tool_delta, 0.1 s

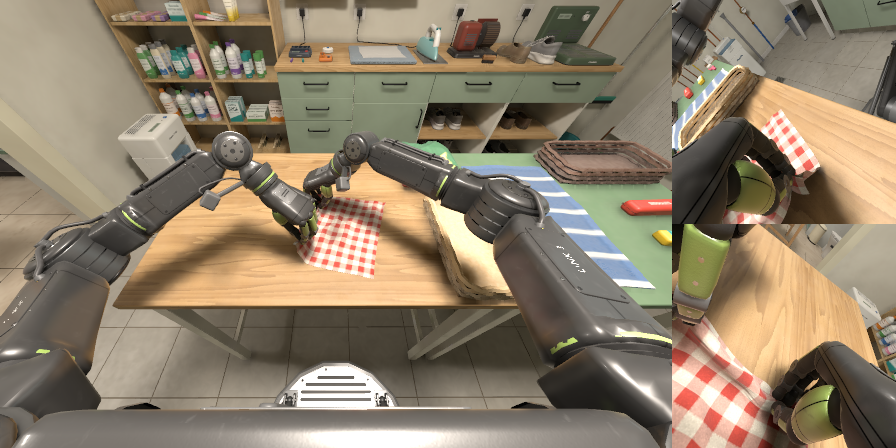R -49 466 462, -1 100 1, -97 -1 24, 1, tips 16 41 122, 21 57 124, 4 59 124, -13 56 122, -28 58 109. L -84 418 309, 7 100 -2, -92 7 38, 0, tips 13 -48 120, 19 -56 126, 4 -53 124, -13 -49 122, -28 -51 109. Base. Head 0 50. Camera 480, 0 77 64, 100 0 0

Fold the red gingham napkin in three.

R500498503501500500505t500496502i500500501m500501500r500498500l501499500 L500500500t505477487i501520491m501507497r500499500l500500500 B500500500
